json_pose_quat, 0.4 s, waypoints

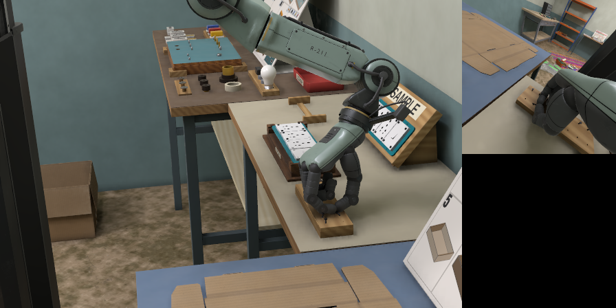R 572 -129 19, 10 -22 -97, -91 -42 0, 0, tips 22 46 129, 25 65 131, 8 52 88, -14 49 79. Base. Camera 528 -1388 619, -10 93 -36, 99 9 -4
{"arm": {"position": [0.572, -0.129, 0.019], "rotation": [0.066, 0.837, -0.534, 0.101], "gripper": 0.000, "thumb": [0.022, 0.046, 0.129], "index": [0.025, 0.065, 0.131], "middle": [0.008, 0.052, 0.088], "ring": [-0.014, 0.049, 0.079]}, "base": [0.000, 0.000, 0.000]}

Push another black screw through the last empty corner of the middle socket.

{"arm": {"position": [0.573, -0.130, 0.019], "rotation": [0.065, 0.837, -0.533, 0.101], "thumb": [0.022, 0.048, 0.128], "index": [0.026, 0.063, 0.130], "middle": [0.008, 0.052, 0.083], "ring": [-0.014, 0.049, 0.074]}}
